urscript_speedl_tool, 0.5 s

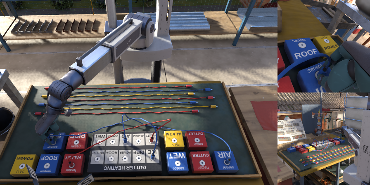R -373 778 385, 11 97 -22, -80 -5 -60, 0, tips 14 41 120, 17 62 122, 7 32 70, -8 29 64, -17 31 57. Base. Camera 849, 0 77 64, 100 0 0

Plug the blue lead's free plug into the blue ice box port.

speedl(in_tool([0.005, 0.002, -0.022, 0.00, 0.00, 0.00]), a=5)
rq_move(255)
set_thumb([0.000, 0.000, 0.000])
set_index([0.000, 0.000, 0.000])
set_middle([0.000, 0.000, 0.000])
set_ring([0.000, 0.000, 0.000])
set_little([0.000, 0.000, 0.000])
set_base([0.000, 0.000, 0.000])
